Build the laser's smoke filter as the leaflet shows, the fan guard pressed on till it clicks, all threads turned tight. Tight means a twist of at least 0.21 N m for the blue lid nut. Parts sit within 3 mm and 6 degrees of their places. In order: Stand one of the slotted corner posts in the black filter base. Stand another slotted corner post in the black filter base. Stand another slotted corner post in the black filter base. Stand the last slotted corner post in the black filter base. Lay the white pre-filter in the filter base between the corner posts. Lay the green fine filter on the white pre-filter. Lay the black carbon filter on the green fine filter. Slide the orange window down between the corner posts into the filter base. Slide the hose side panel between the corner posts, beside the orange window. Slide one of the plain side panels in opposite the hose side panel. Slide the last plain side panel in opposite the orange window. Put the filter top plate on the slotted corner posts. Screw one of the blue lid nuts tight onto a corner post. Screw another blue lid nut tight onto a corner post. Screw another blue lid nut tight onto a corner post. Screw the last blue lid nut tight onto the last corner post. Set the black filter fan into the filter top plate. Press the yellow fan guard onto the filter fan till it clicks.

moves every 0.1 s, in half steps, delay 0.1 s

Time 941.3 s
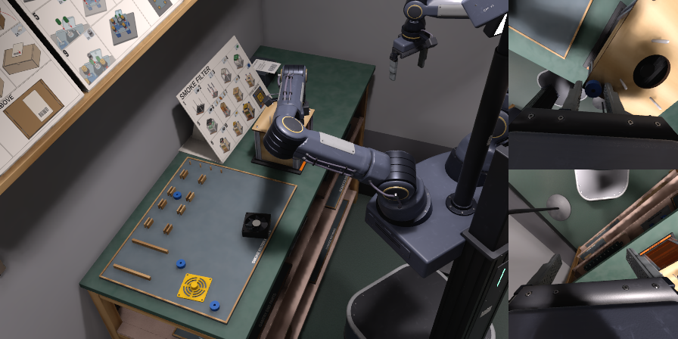C544 R610758616500600500414500449110e682690587 L518797591501600500474500597036e509730513

L504498498500386500500e516472505
L502498499500386500500
L502498499500388500500e517472507
L502498499498386501500
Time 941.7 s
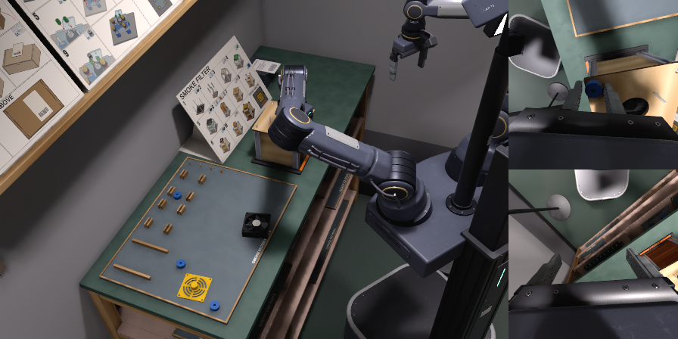C544 R610758616500600500414500448110e682690587 L518797591500600500407500538036e512723514

L502498499500388500500e520474508
L502498499500386500500
L501498497500386500500e519476506
L502496499500388500500
